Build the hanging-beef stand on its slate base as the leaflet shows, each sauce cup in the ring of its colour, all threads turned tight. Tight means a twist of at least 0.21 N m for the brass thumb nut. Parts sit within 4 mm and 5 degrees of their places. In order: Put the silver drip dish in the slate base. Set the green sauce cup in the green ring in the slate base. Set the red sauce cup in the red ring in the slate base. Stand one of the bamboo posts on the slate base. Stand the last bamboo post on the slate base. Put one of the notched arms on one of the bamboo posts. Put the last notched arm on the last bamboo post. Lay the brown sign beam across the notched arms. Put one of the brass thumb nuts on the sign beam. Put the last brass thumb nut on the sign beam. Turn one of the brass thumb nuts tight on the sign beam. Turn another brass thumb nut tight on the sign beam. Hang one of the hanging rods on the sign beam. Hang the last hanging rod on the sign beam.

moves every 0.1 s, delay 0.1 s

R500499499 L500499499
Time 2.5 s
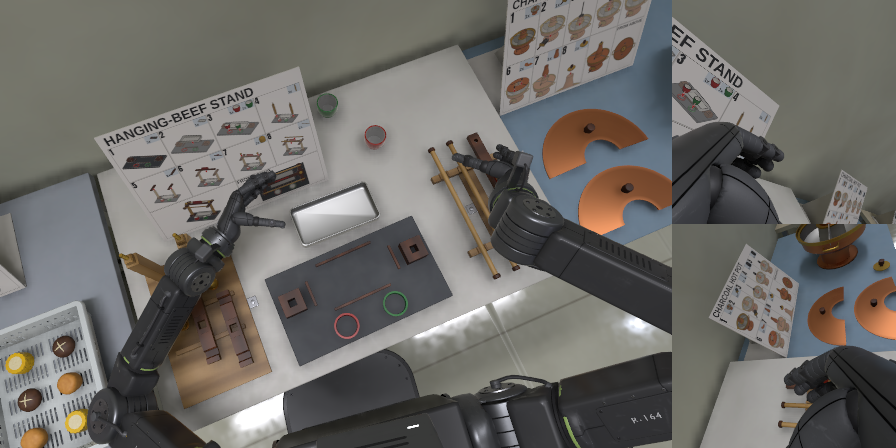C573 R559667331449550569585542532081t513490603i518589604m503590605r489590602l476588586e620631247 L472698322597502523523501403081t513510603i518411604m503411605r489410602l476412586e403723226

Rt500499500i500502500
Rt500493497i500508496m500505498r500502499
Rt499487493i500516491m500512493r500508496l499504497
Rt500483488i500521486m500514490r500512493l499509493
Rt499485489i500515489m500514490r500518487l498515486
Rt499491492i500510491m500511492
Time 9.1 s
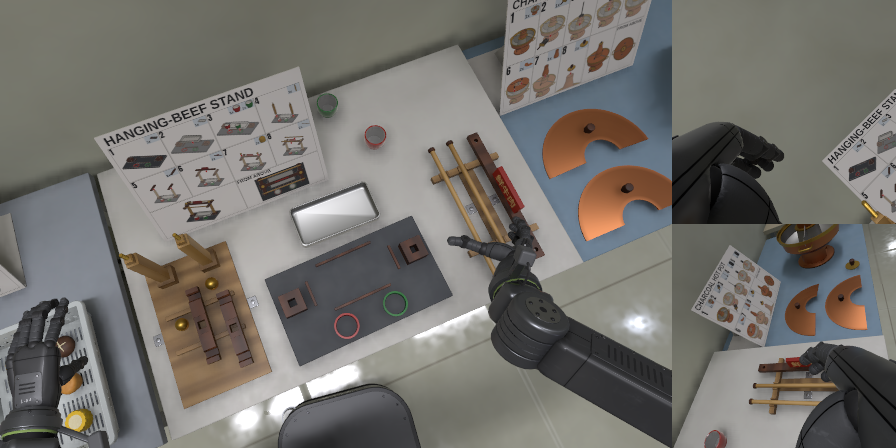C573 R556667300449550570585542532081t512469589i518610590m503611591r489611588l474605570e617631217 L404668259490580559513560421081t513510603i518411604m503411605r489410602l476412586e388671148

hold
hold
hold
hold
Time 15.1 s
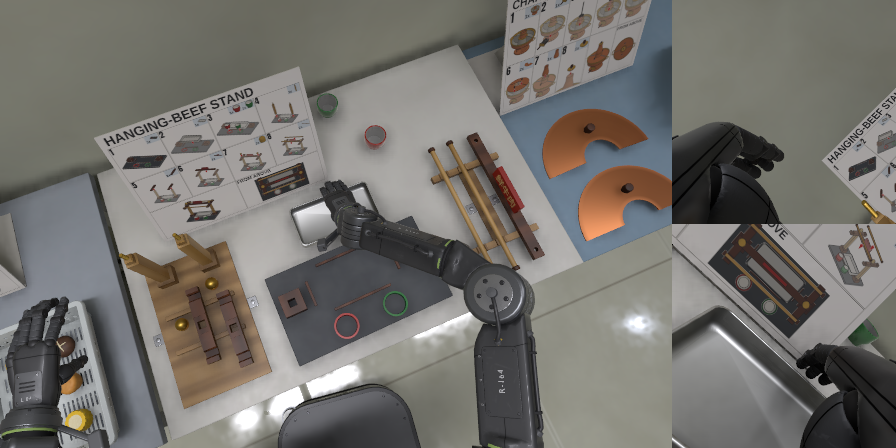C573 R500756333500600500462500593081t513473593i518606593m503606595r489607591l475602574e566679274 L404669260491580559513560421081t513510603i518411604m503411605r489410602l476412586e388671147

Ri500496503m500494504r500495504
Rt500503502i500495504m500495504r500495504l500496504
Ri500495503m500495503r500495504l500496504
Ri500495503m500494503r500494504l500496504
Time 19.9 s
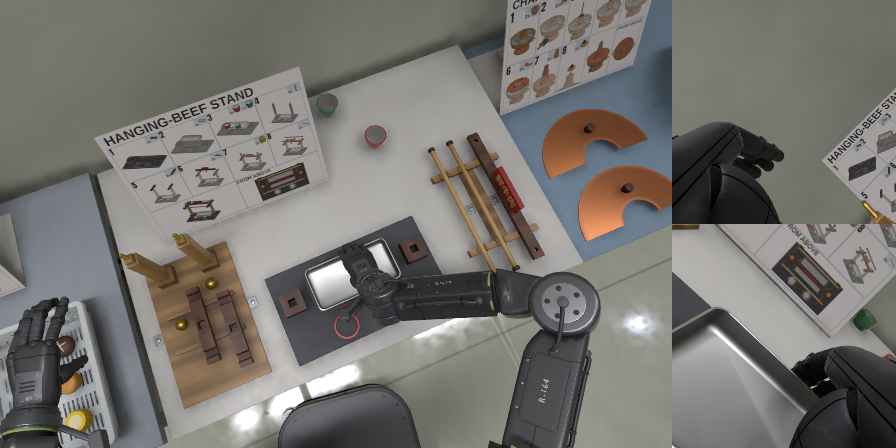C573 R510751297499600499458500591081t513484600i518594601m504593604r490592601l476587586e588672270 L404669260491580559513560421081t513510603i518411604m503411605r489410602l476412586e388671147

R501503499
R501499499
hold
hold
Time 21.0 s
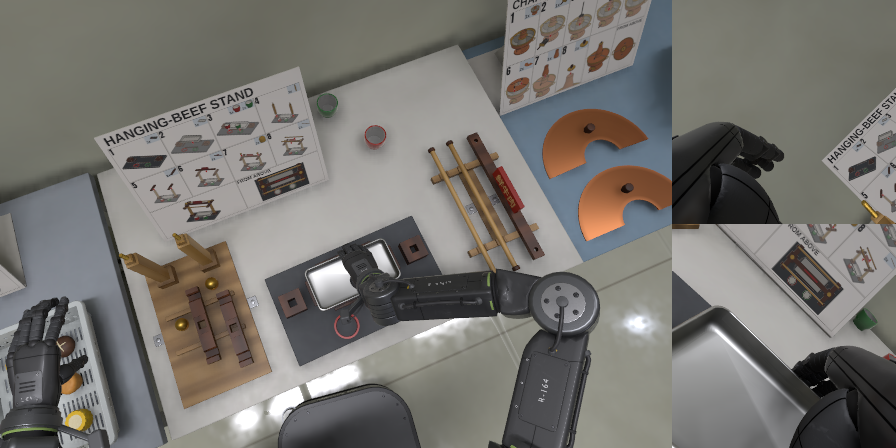C573 R510751297499600499458500591081t513482599i518594601m504593604r490593601l476587586e588672270 L404669260491580559513560421081t513510603i518411604m503411605r489410602l476412586e388671148

Rt498499499i500502499m500502499r500502499l500503498
Rt499498499i500502498m500503498r500503498
Rt501494496i500507495m500509493r500509494l499511492
Rt501493495m500509493r500510493l499511492
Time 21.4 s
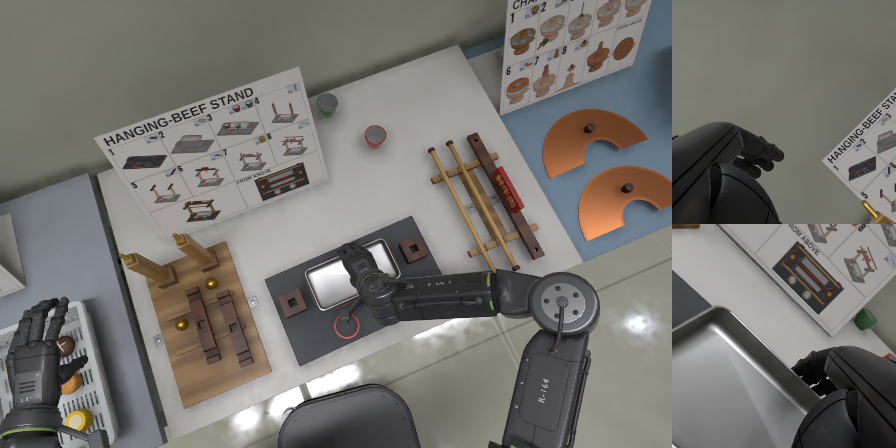C573 R510751297499600499458500591081t512480598i518597599m504596602r489596599l477588585e588672270 L404669260491580559513560421081t513510603i518411604m503411605r489410602l476412586e388671147

Rt500495497
Rt500499498
Rl500504496
hold
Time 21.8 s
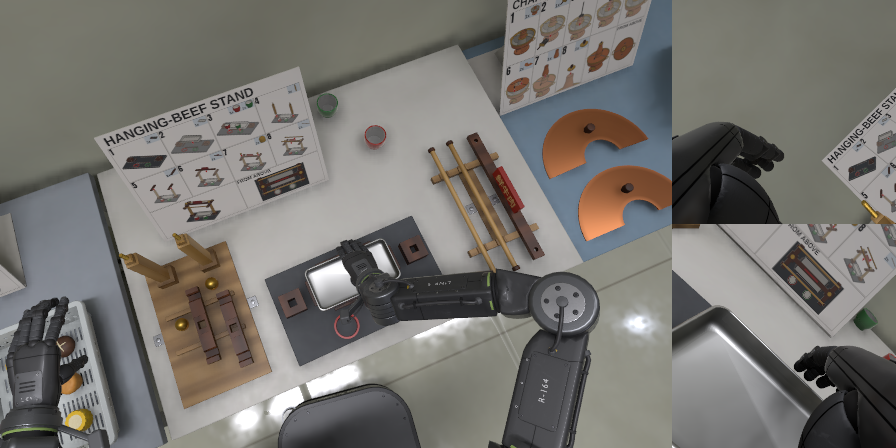C573 R510751297499600499458500591081t512474594i518603595m504604596r489605593l476598578e588672270 L404669260491580559513560421081t513510603i518411604m503411605r489410602l476412586e388671148

hold
R501492499
R500483500
R499470501
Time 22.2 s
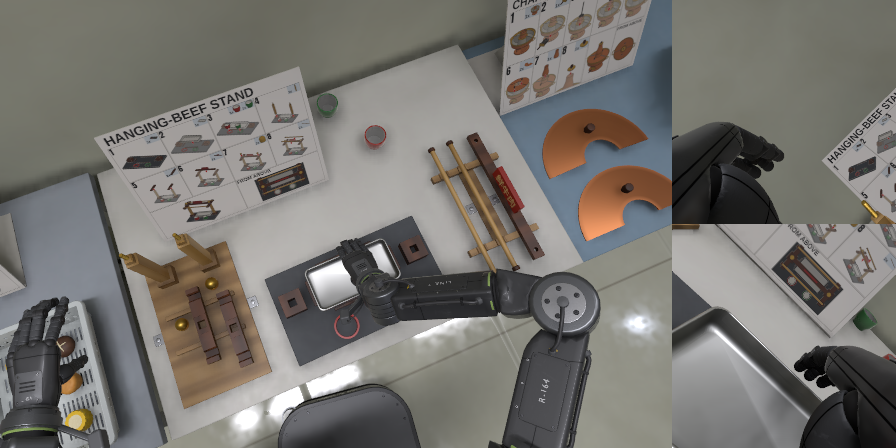C573 R510749297499600499458500591081t513475594i518603595m504604596r489605593l476600576e588671269 L404669260491580559513560421081t513510603i518411604m503411605r489410602l476412586e388671148

R496463504501499500500
R487463513503494500500e493478498
R476468523506489500500e484483502
R468475530508485500500e476487505
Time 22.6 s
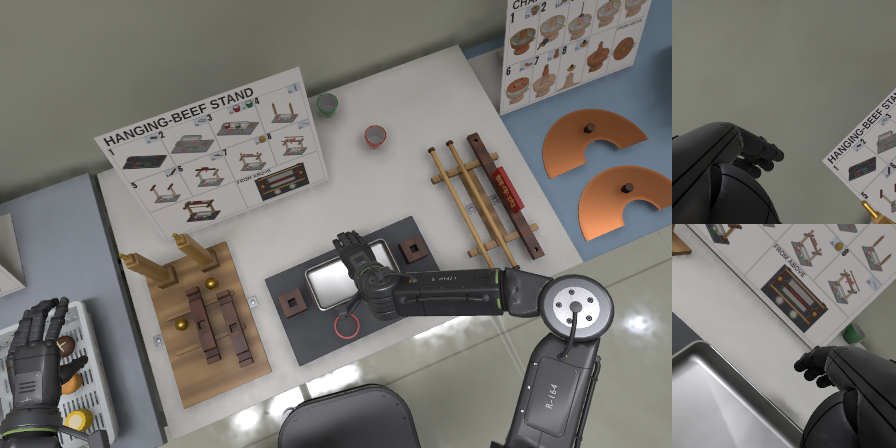C573 R506738301500600502453498588081t513475594i518603595m504604596r489605593l476600576e587664269 L404668260490580559513560421081t513510603i518411604m503411605r489410602l476412586e388671147

R464480533509484500500e473492506
R466483532509484501500e474496506
R470486529509486501500e476498505
R476489523507489501500
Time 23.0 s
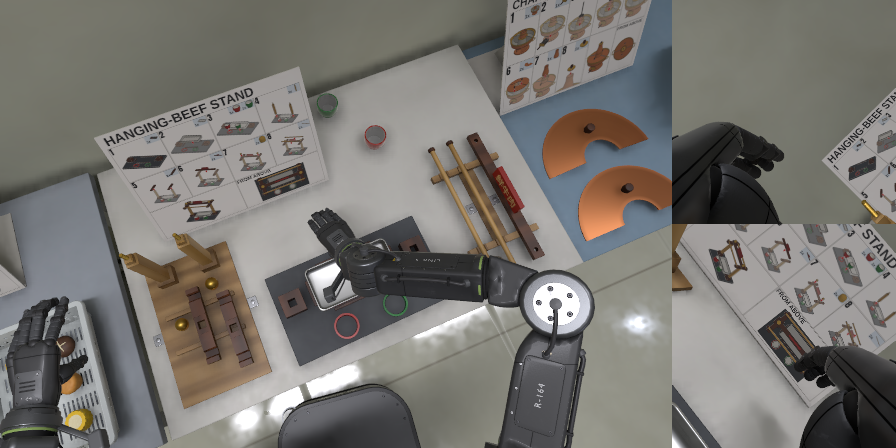C573 R496733310499600510440491580081t513475594i518603595m504604596r489605593l476600576e580662270 L404669260491580559513560421081t513510603i518411604m503411605r489410602l476412586e388671148

R482492518506491501500
R489494511
R495497506
hold
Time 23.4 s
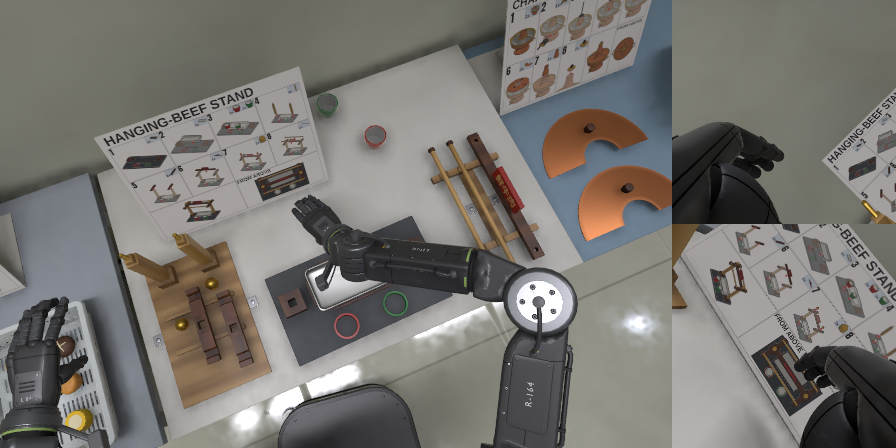C573 R490730316497599515433487573081t513475594i518603595m504604596r489605593l476600576e574662271 L404669260491580559513560421081t513510603i518411604m503411605r489410602l476412586e388671148

R500499500
hold
hold
B502498500
B509493500
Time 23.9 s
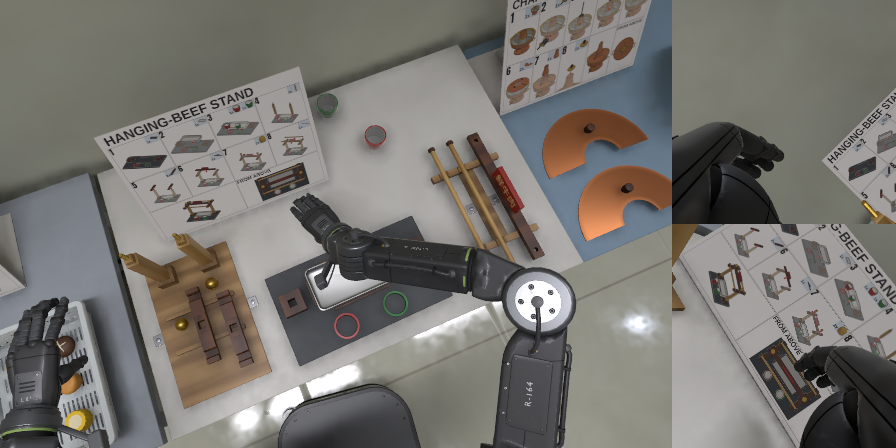C573 R490730316497599516433486573081t513475594i518603595m504604596r489605593l476600576e574662271 L404669260491580559513560421081t513510603i518411604m503411605r489410602l476412586e388671148

B519486500
B528478500
B536472500
B543467501
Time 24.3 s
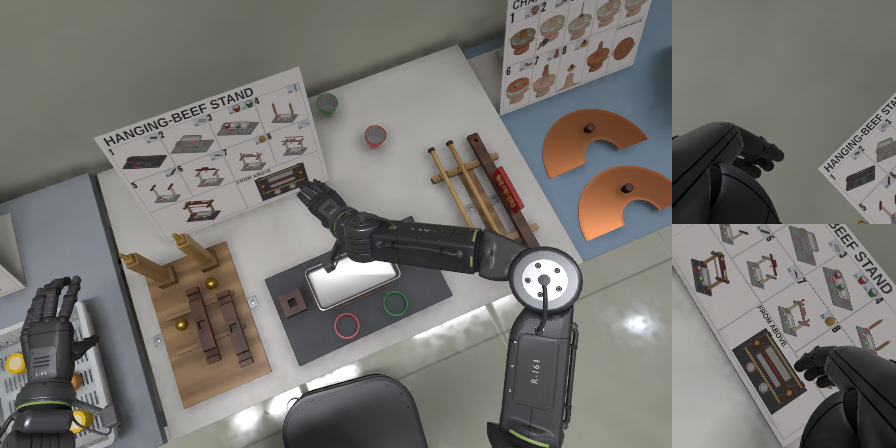C573 R495730330497599516433486573081t513475594i518603595m504604596r489605593l476600576e580662284 L410669273491580559513560421081t513510603i518411604m503411605r489410602l476412586e394672162

B548464501
B550461500
B551461500
B549462501
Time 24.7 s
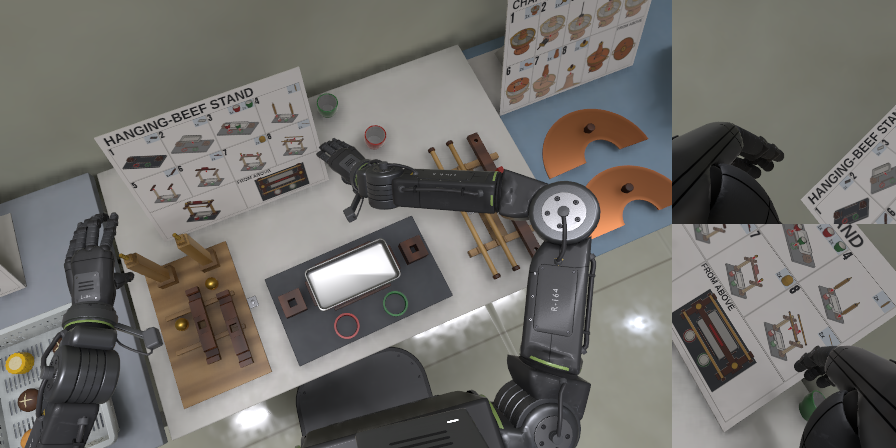C573 R504731351497599516433486573081t513475594i518603595m504604596r489605593l476600576e587662303 L419669295491580559513560421081t513510603i518411604m503411605r489410602l476412586e401671180

B546465500
B540469500
B533474500
B525481500
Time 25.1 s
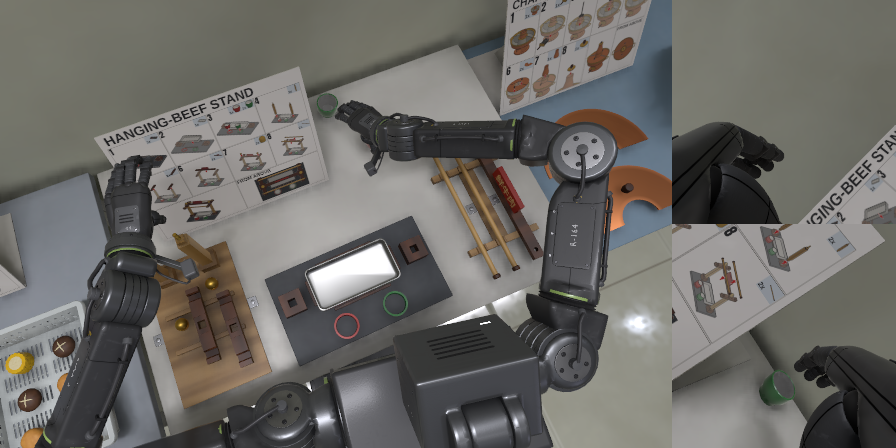C573 R515731376496599515432486572081t513475594i518603595m504604596r489605593l476600576e599662330 L429669319490580559513560421081t513510603i518411604m503411605r489410602l476412586e413671206

B516488500
hold
hold
R498498498t500499500r500499500l500499501 B500500500
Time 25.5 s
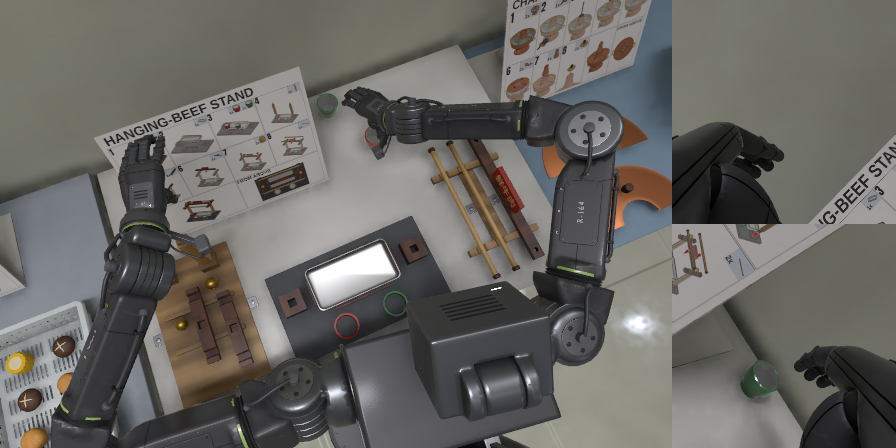C573 R517731380496599515432486572081t513475594i518603595m504604596r489605593l476600576e601662335 L432668324490580559513560421081t513510603i518411604m503411605r489410602l476412586e416671210

R494500505502497500500t500503502i500494504m500494504r500494504l501494505
R489503513503494500500t500508506i500489508m500489508r500488508l500489509
R482503520505491500500t500510507i500488508m500489508l500489508
R475502523507488500500t500508505i500487506m500488506r500488506l500491506
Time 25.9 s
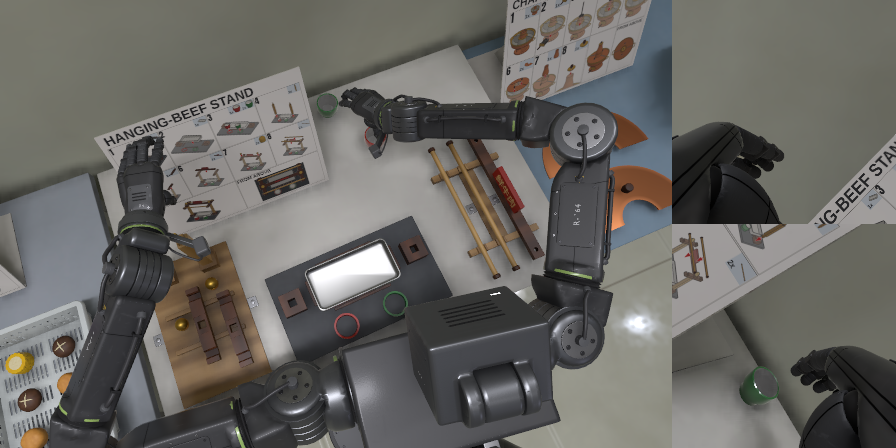C573 R513731383496598518429484568081t513481599i518595602m504596603r490595599l477589585e598663336 L431669324490580559513560421081t513510603i518411604m503411605r489410602l476412586e415671211

R471502526508486500500t500506503m500487503r500488503
R470502528508486500500t500507503m500494501r500493502l500497501
R473503527508487500500t500507503i500497501m500496500r500496500
R476502524507488501500i500497501m500498500r500498500e473518503
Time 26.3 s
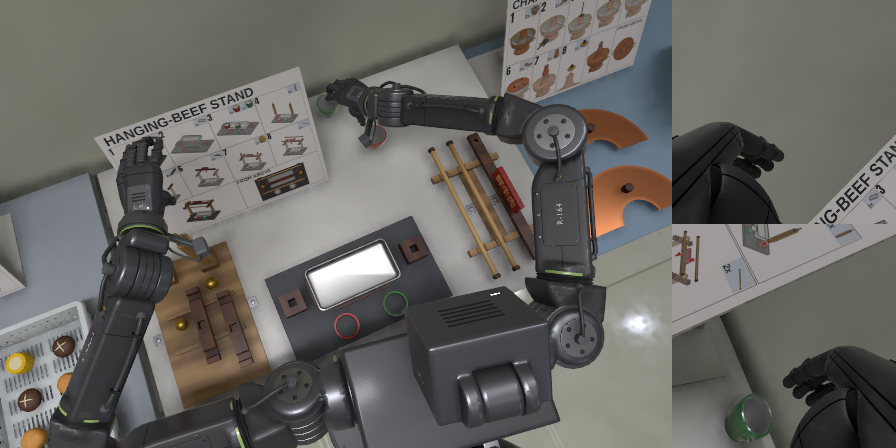C573 R503732392493597525419480555081t512489603i518586605m504585605r490585602l477583588e588666337 L431669323490580559514560421081t513510603i518411604m503411605r489410602l476412586e415671211

R481501520506490501500t500504501m500497500l499504499e479518502
R485500516505492501500t500504501i500498500l500503499
R491500510t500504501i500498500l500500501
Rt500508502i500496500m500497500
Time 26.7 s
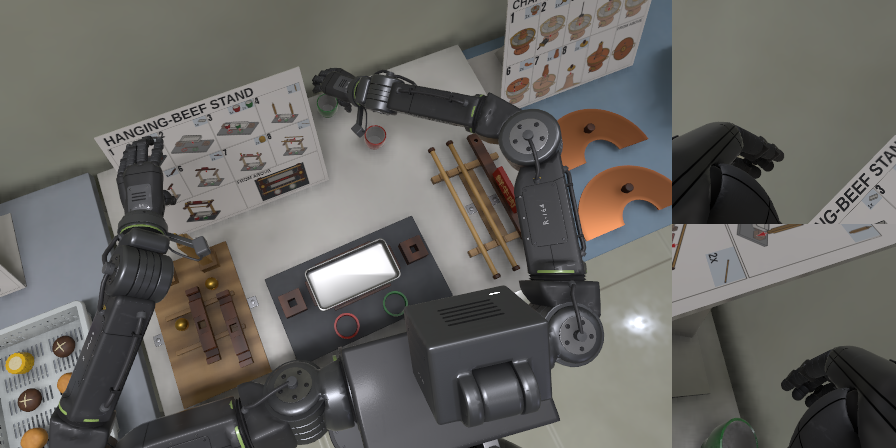C573 R497732398490595529414477546076t513494605i517582606m504583605r490584602l477586587e582671337 L431669323490580559514560421081t513510603i518411604m503411605r489410602l476412586e415671211

Rt500503501i501500500m500499500l500499500
Rt500506501i500498500m500498500l500499500
Rt500498499i500502500m500502500
hold
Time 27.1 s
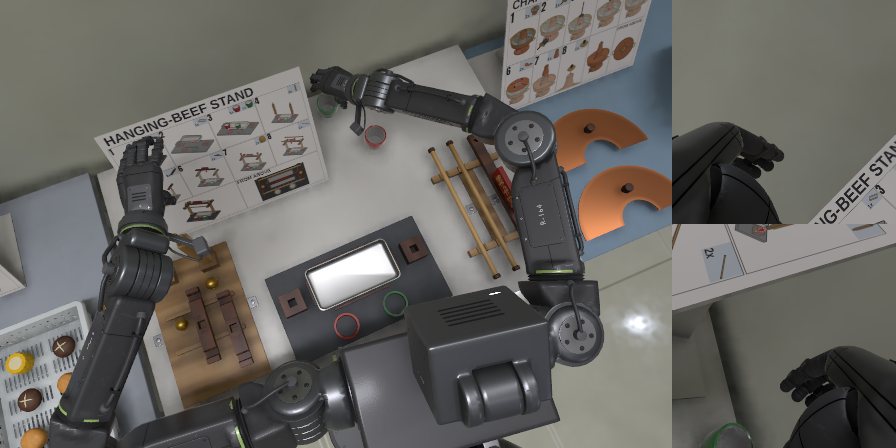C573 R497732398490595530414477545068t513500606i518580606m504581605r490584602l477580589e581672337 L431669323490580559514560421081t513510603i518411604m503411605r489410602l476412586e415671211

R501503501
R500510504l499503499
R499518507e493525502
R498526511
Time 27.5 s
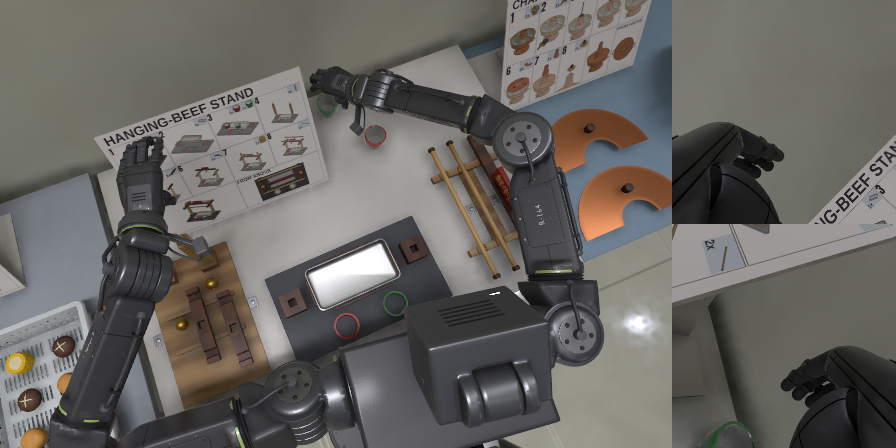C573 R496735400490595529414477545073t512496605i518582606m504583605r490584602l477582589e580675338 L431669323490580559514560421081t513510603i518411604m503411605r489410602l476412586e415671211

R499531512
R499533512
R500531509
R499528506
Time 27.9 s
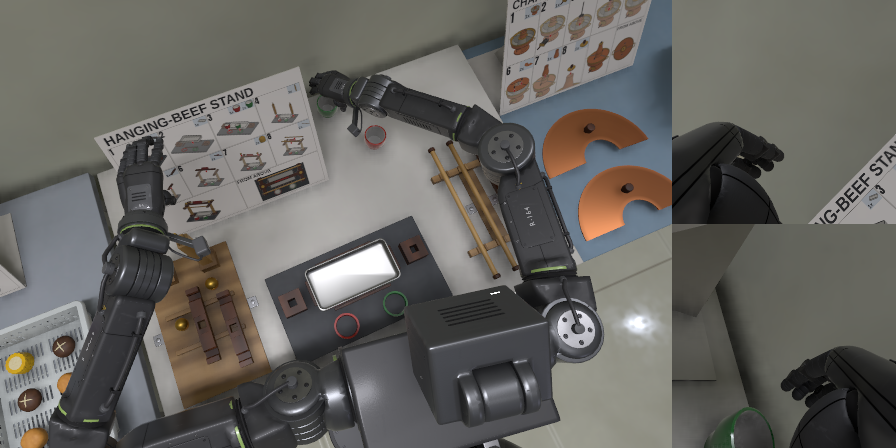C573 R495745404490595529414477545074t512496605i518582606m504583605r490584602l477583589e576686337 L431669323490580559514560421081t513510603i518411604m503411605r489410602l476412586e415671211

R500523504
R500518502501500500500
R501511501
R501506500
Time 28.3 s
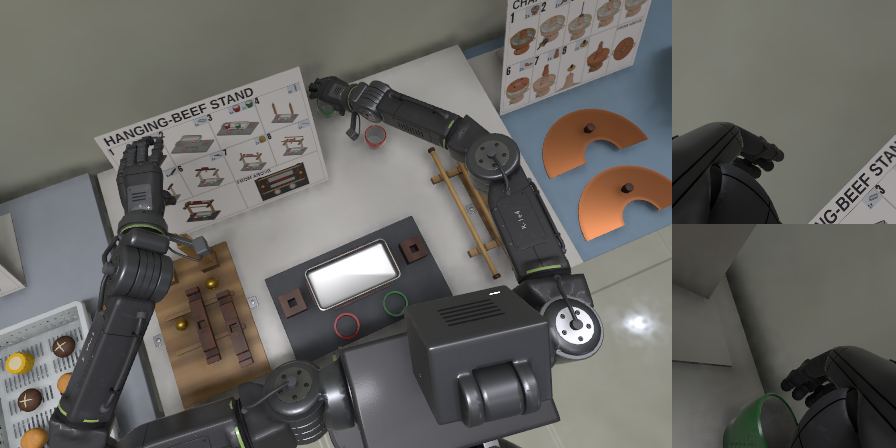C573 R495752405490595530414477545074t512496605i518582606m504583605r490584602l477583589e574691336 L431669323490580559514560421081t513510603i518411604m503411605r489410602l476412586e415671211

hold
R501500499
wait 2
Rt501506500i500499500m500494500
Rt502512501i500492501m499492500
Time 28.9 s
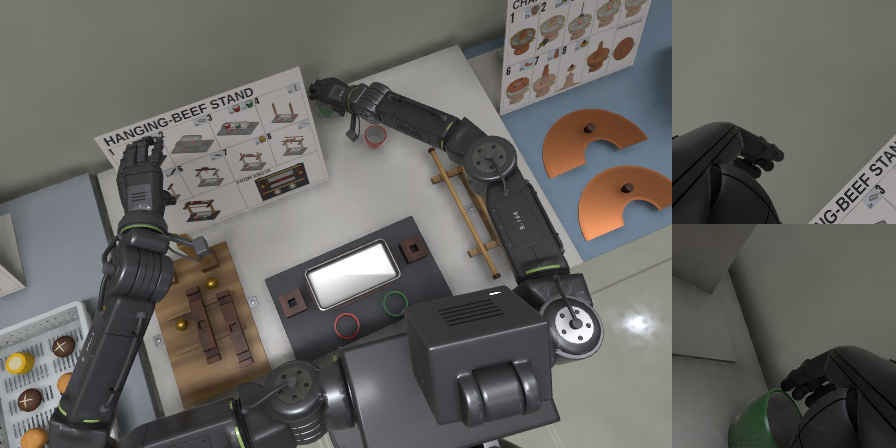C573 R495753405490595530414476545073t513496605i518582606m504583605r490584602l477583589e573693336 L431669323490580559514560421081t513510603i518411604m503411605r489410602l476412586e415671211

Rt502516502i502492501m499495501
Rt501515501i503492501m499492499
Rt501515500i502492500m499492499
Rt501515499i501492500m500492499
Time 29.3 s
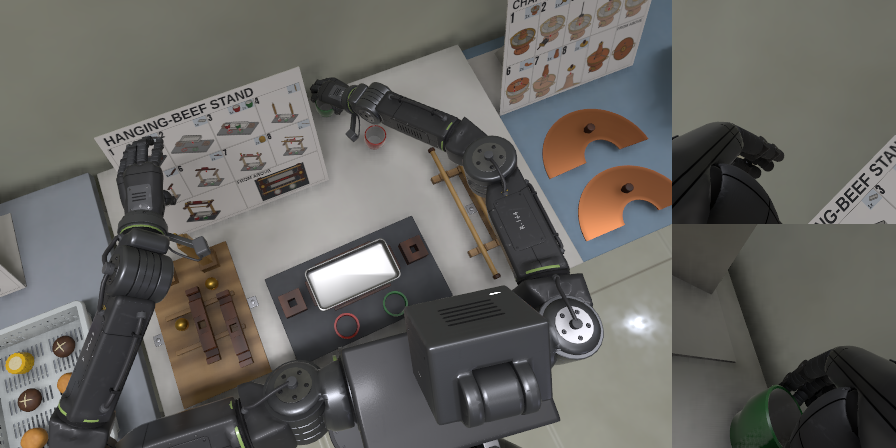C573 R495753405490595530414476545050t514511606i520574607m502574605r490584602l477583589e573693336 L431669323490580559514560421081t513510603i518411604m503411605r489410602l476412586e415671211

Rt500515499i501492500m500492499
Ri501492500
hold
hold
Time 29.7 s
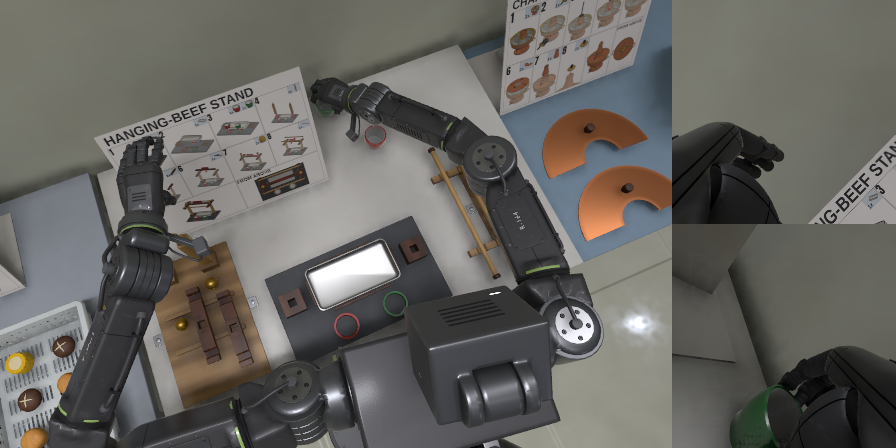C573 R495753405490595530414476545049t514511607i522573606m502573605r490584602l477583589e573693336 L431669323490580559514560421081t513510603i518411604m503411605r489410602l476412586e415671211

R501492499
R502484498
R503473496
R506466491500499500500e517472505
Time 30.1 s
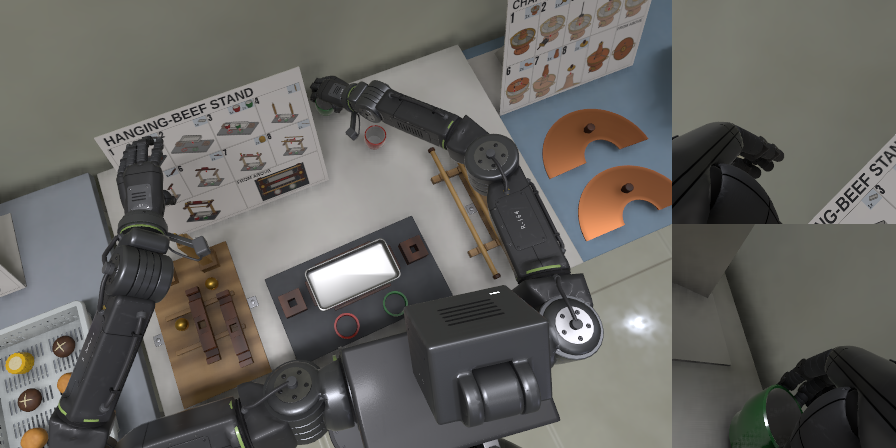C573 R495749405490595530414476545049t514511607i522572606m502572605r490584602l477583589e574690336 L431669323490580559514560421081t513510603i518411604m503411605r489410602l476412586e415671211

R513468482500494500500e529470506
R520473471500487500500
R528479460500481500500
R534481452500478500500
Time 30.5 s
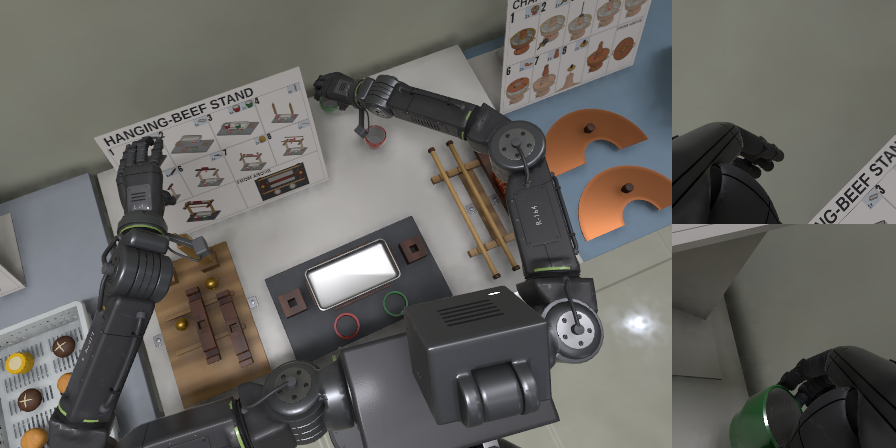C573 R500740398487595529409476535048t514511607i522572606m502572605r490584602l477583589e587681338 L431669323491580559514560421081t513510603i518411604m503411605r489410602l476412586e415671211

R536482448500477500500
R536483447500477500500e561501491
R534485450499478500500e553504489
R531486455499480500500e547507488
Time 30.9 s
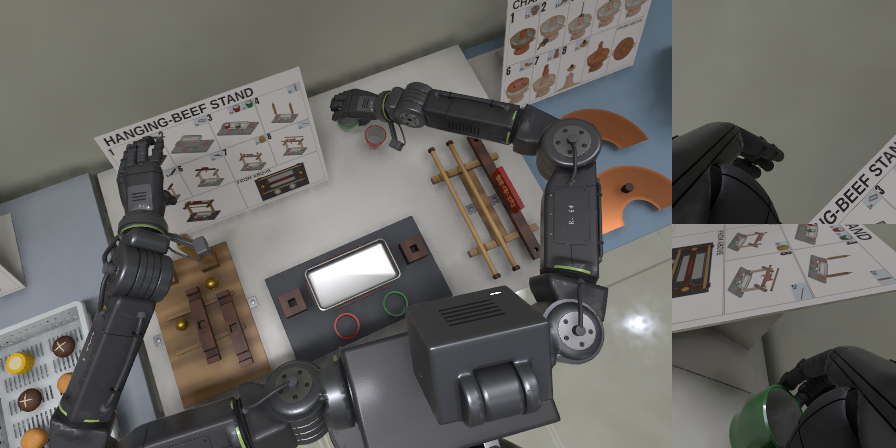C573 R510735384481594527404477515048t514511607i522572606m502572605r490584602l477583589e602680337 L431668323490580559513560421081t513510603i518411604m503411605r489410602l476412586e415671211

R527488461499482500500e539508489
R523490466499485500500e530508490
R518492472499487500500e523505492
R515494478499490500500
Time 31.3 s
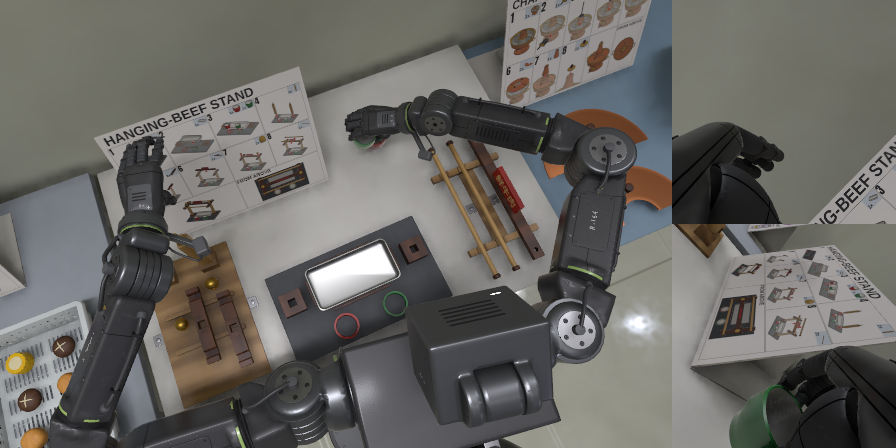C573 R519731371476595522403477495048t514511607i522572606m502572605r490584602l477583589e618681333 L431669323490580559513560421081t513510603i518411604m503411605r489410602l476412586e415671211

R510496486
R506498492
hold
hold
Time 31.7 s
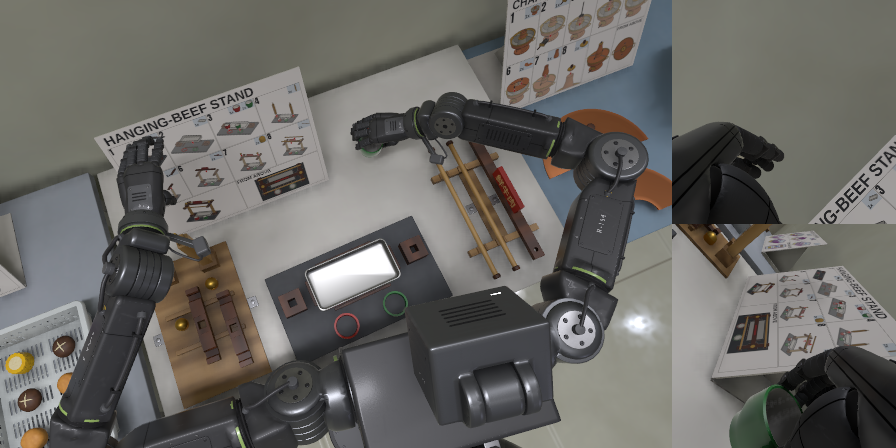C573 R521731367475595520403477490048t514511607i522572606m502572605r490584602l477583589e621682332 L431669323490580559513560421081t513510603i518411604m503411605r489410602l476412586e415671211

hold
hold
B493504500
B482510500
B470517500
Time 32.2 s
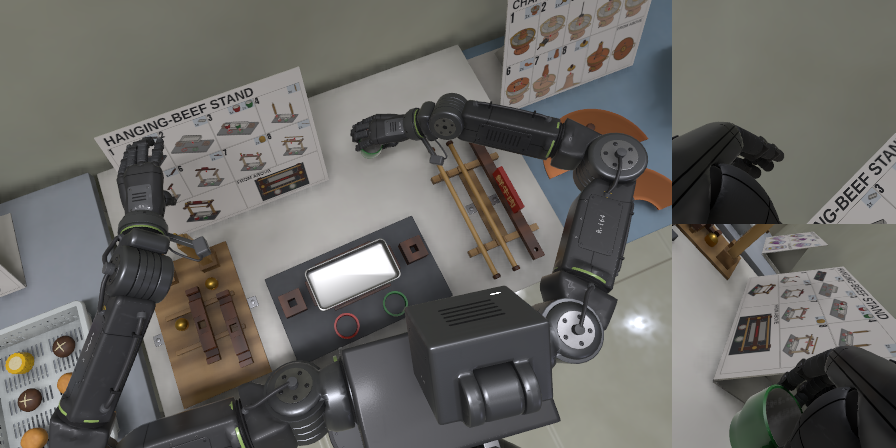C573 R521731365475595519403476490048t514511607i522572606m502572605r490584602l477583589e620682328 L431669321490580559513560421081t513510603i518411604m503411605r489410602l476412586e414671207

B459523501
B452527501
B448529500
B448529500
